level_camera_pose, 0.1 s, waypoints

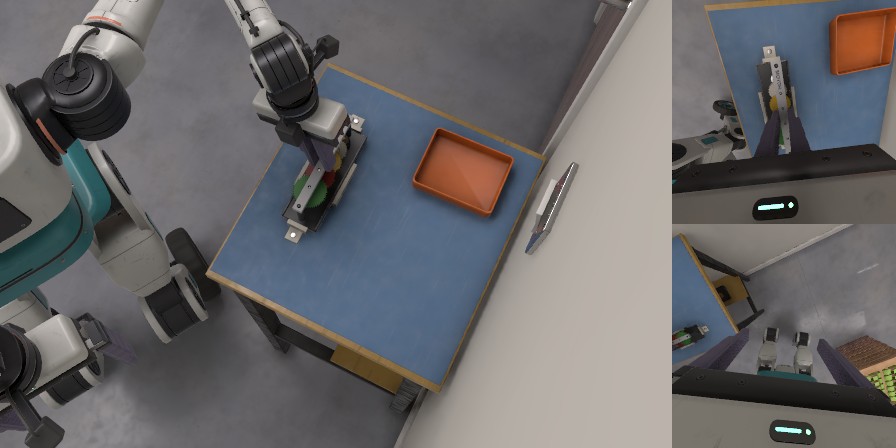R -328 851 88, 0 100 0, -85 0 -53, 128. L -54 1068 463, 16 98 -9, 88 -18 -45, 15. Base. Camera 1950, -3 95 31, 100 3 0
R418713272500600500415500447128 L486767366516598491588482455015 B500500500

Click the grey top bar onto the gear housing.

L487767366516598491588482455000
